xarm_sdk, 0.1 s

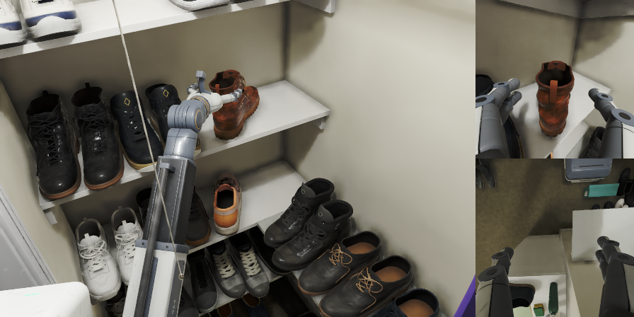R 644 -386 315, 0 0 -100, 0 100 0, 126, tips 0 -75 146, 12 74 147, -12 74 147. L 490 715 584, 63 75 -20, 76 -64 0, 106, tips 0 63 146, 12 -61 146, -12 -61 147. Camera 138 -193 1060, 32 74 -59, 89 -44 -6
right.set_servo_cartesian([644.4, -386.1, 314.8, -180.0, -0.1, 180.0])
right.set_gripper_position(850)
right.move_thumb(0.0, -74.9, 145.6)
right.move_index(11.5, 73.6, 146.7)
right.move_middle(-11.5, 73.6, 146.7)
left.set_servo_cartesian([489.9, 715.0, 583.7, 179.9, -78.3, 49.9])
left.set_gripper_position(718)
left.move_thumb(0.0, 62.6, 145.6)
left.move_index(11.5, -61.1, 146.2)
left.move_middle(-11.5, -60.9, 146.9)

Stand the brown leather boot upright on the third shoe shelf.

right.set_servo_cartesian([644.4, -386.2, 314.8, -180.0, -0.1, 180.0])
left.set_servo_cartesian([464.7, 676.9, 596.8, 179.9, -78.1, 50.1])
left.move_thumb(0.0, 62.4, 145.6)
left.move_index(11.5, -60.7, 146.0)
left.move_middle(-11.5, -61.0, 146.9)
